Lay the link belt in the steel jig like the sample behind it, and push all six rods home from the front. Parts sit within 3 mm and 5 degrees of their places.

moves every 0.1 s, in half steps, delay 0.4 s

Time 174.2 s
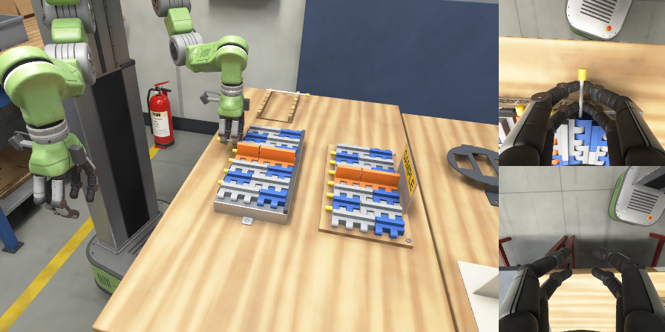C535 R417620376500600500524500597032t519476647i518524647m482523647r482476646e398577448 L491639470500600500522500598001t518508647i518491647m482490646r482507647e452593534

L499494502t500502500i500498500m500498500r500502500
L502472505500504500500t500506500i500495500m500494500r500507500
L508452515500510500500t500507500i500494500m500494500r500508500
L524452537500532500500m500496500
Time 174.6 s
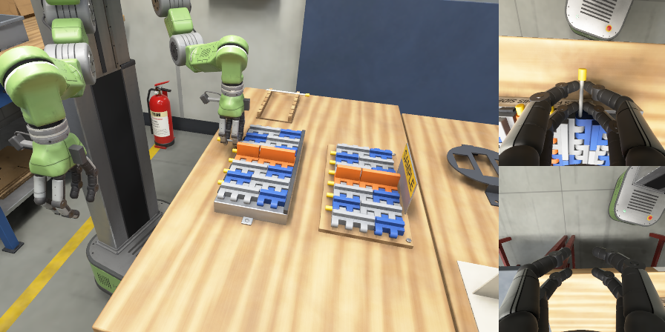C535 R417620376500600500524500597032t519476647i518524647m482523647r482476646e398577448 L491639470500600500522500598004t518510647i518489647m482488646r482509647e452593534

L540466558500556500500r500503500
L546480570500566500500
L547492571500566500500
L550498570502566501500
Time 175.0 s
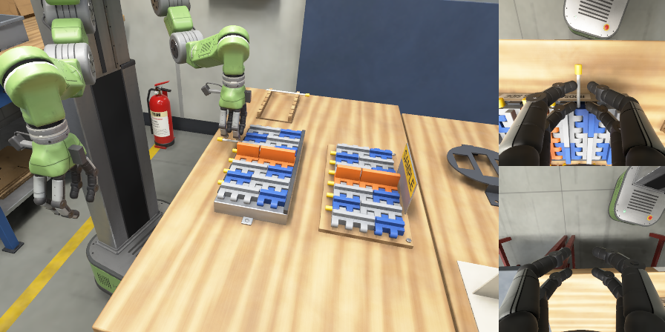C535 R417620376500600500524500597032t519476647i518524647m482523647r482476646e398577448 L493632472500600500529500596016t518516647i518484647m482483646r482516647e453591534

L548500569503568499500
L548500569501568498500
L548498569500568500500
L548498569501568498500
